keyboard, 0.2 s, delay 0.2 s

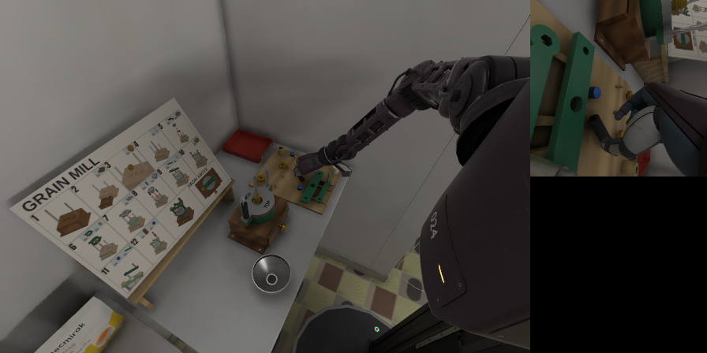R 106 695 642, -21 84 50, -93 -1 -38, 18, tips 13 18 105, 13 60 105, 5 37 63, -8 34 56, -18 33 50. Base. Camera 742, -3 74 67, 100 4 0

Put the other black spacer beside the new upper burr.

-
